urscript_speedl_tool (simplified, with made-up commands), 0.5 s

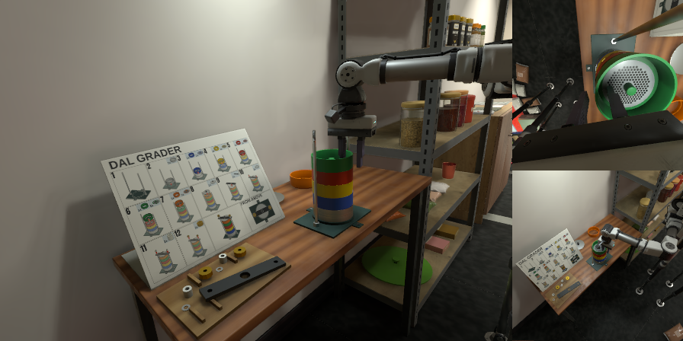R 234 230 737, 0 100 0, -81 0 59, 34. Base. Camera 407, -3 30 95, 100 9 0

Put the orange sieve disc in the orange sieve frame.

speedl(in_tool([0.000, 0.000, -0.030, 0.00, 0.00, 0.00]), a=5)
rq_move(175)
set_base([0.000, 0.000, 0.000])
